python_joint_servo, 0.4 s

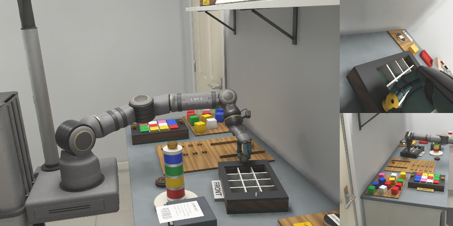R joints -34 80 -82 47 41 81 76, 624 -20 979, 0 0 -100, 8 -100 0, 18, tips 3 23 103, 18 53 105, 3 54 105. Torso joints 595. Base. Camera 223 -1111 1493, 13 95 -28, 99 -16 -7
arm.servo_j([-0.596, 1.401, -1.424, 0.818, 0.722, 1.405, 1.330])
arm.gripper.move(0.018)
arm.move_thumb(0.003, 0.023, 0.103)
arm.move_index(0.018, 0.053, 0.105)
arm.move_middle(0.003, 0.054, 0.105)
torso.move(0.595)
base.move(0.000, 0.000, 0.000)

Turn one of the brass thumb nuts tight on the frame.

arm.servo_j([-0.588, 1.397, -1.425, 0.805, 0.721, 1.421, 1.338])
arm.gripper.move(0.023)
arm.move_thumb(0.003, 0.020, 0.103)
arm.move_index(0.018, 0.056, 0.105)
arm.move_middle(0.003, 0.057, 0.106)
